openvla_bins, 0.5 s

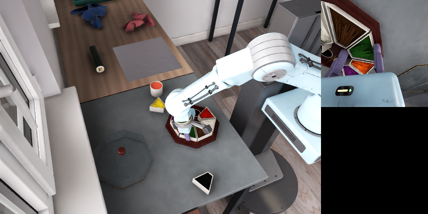R 109 116 982, 24 68 69, -31 73 -61, 67. Base. Camera 865, 1 -65 -76

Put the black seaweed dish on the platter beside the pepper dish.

128 118 102 125 138 129 237 128 128 128
